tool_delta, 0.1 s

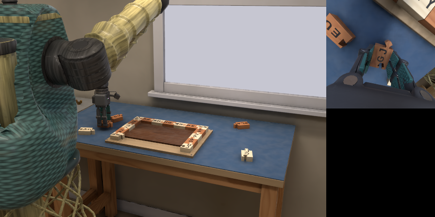R -304 637 1669, 0 100 0, -16 0 -99, 43. Base. Camera 678, 0 33 95, 100 1 0

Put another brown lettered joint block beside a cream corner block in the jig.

R512507473500500501490 B500500500
